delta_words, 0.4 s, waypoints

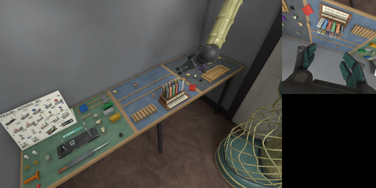R 219 572 775, -35 75 57, -85 0 -53, 80. Base. Camera 954, -8 71 70, 99 11 0

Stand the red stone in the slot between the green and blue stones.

done
